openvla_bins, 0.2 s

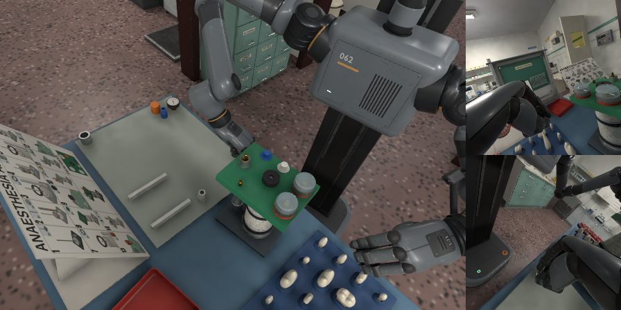R 21 1 896, -4 64 76, 88 39 -29, 5, tips 17 34 124, 24 55 125, 6 55 125, -13 40 66. L 224 163 519, -61 37 70, 74 -5 67, 0, tips 15 -38 123, 24 -49 124, 6 -50 124, -13 -51 121. Base. Camera 723, 7 -63 -77

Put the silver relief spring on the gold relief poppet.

128 124 123 128 128 128 1 128 128 128 128 127 128 128 127 128 128 128 128 128 128 128 128 128 128 0 128 128 128 128 128 128 128 128 128 128 128 128 128 128 128
